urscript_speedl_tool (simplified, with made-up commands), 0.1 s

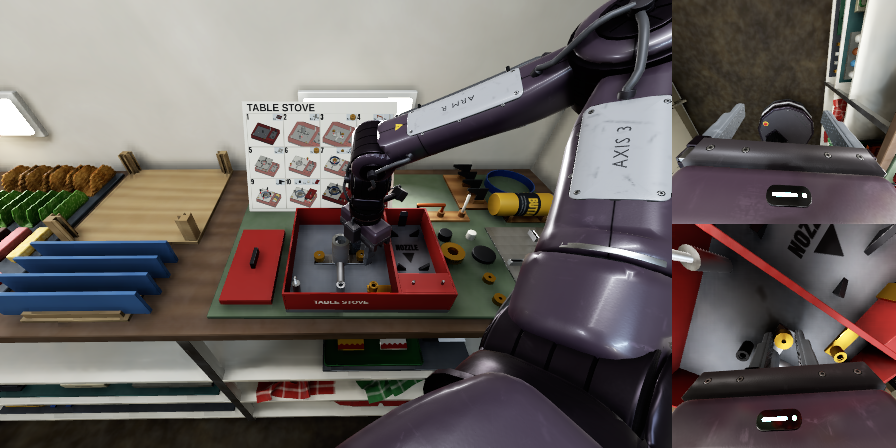R 61 491 420, 0 100 0, 60 0 -80, 31. L -539 375 -102, 0 100 0, 16 0 99, 110. Base. Head -36 43. Camera 537, 0 68 73, 100 0 0

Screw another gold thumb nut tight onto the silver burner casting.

right: speedl(in_tool([-0.003, 0.005, -0.002, -0.01, 0.00, -0.11]), a=5)
right: rq_move(209)
left: speedl(in_tool([0.000, 0.000, 0.000, 0.00, 0.00, 0.00]), a=5)
left: rq_move(0)
set_base([0.000, 0.000, 0.00])
set_head([0.00, 0.00])
